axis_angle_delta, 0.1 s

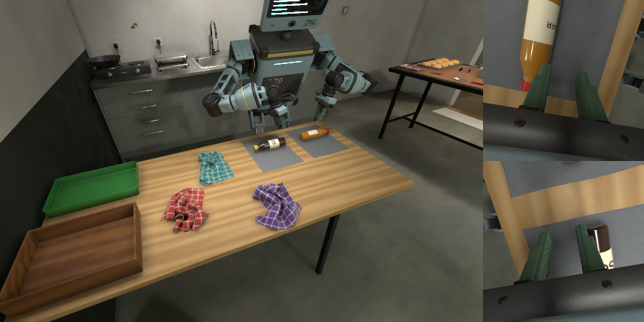R 397 -124 104, -2 29 -96, 100 8 1, 30. L 376 105 104, 2 -29 -96, -100 -9 0, 30. Base. Camera 1417 -605 681, -79 19 -59, 27 96 -4

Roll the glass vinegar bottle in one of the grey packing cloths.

right position: -2.2 3.7 -0.9; rotation: -0.99 -0.11 0.00 3.5
left position: -2.0 1.6 -0.9; rotation: 0.99 0.11 0.00 3.5
base: 0.0 0.0 0.0
